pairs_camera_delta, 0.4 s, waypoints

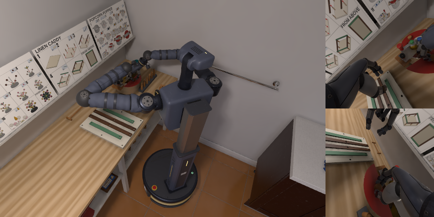R -220 -235 1587, -7 66 75, -97 14 -21, 15, tips 16 34 123, 24 64 125, 6 65 124, -10 42 56, -22 41 51. L -317 -174 1415, -7 66 75, 84 44 -31, 34, tips 15 -22 125, 24 -71 125, 6 -72 125, -10 -40 66, -21 -39 59. Base. Camera 2090, 7 -66 -75

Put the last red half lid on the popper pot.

R: position x=-15 y=-51 z=+52 rotation rx=+0.5 ry=-4.1 rz=-4.3 grip=-15 thumb thumb_x=+1 thumb_y=+19 thumb_z=-7 index index_x=-2 index_y=-10 index_z=-3 middle middle_x=+0 middle_y=-10 middle_z=-4 ring ring_x=+0 ring_y=+0 ring_z=+0 little little_x=+1 little_y=-1 little_z=+1 | L: position x=+0 y=+0 z=+0 rotation rx=+0.0 ry=+0.0 rz=+0.0 grip=-1 thumb thumb_x=+0 thumb_y=+0 thumb_z=+0 middle middle_x=+0 middle_y=+0 middle_z=+0 ring ring_x=+0 ring_y=+0 ring_z=+0 little little_x=+0 little_y=+0 little_z=+0 | base forward=+0 left=+0 turn_left=+0.0
